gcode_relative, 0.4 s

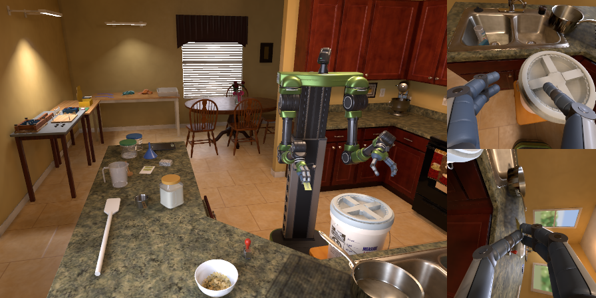R 609 -225 1142, 97 0 -22, 22 0 97, 0, tips 0 -6 144, 12 5 146, -12 5 145. L 558 226 1164, 77 0 -64, 0 -100 0, 72, tips 0 45 146, 12 -44 147, -12 -44 147. Base. Camera 2052 -714 1859, -94 3 -35, 3 100 1

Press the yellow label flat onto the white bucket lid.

T1 G91 G1 X15.3 Y42.1 Z-6.3 A-0.6 B4.1 C3.2 S0.0
T2 G91 G1 X27.4 Y5.2 Z0.9 A-5.1 B6.7 C-1.4 S61.6
T2 M100 (thumb) 0.0 -5.6 0.0
T2 M100 (index) 0.0 6.1 0.1
T2 M100 (middle) 0.0 5.3 0.0
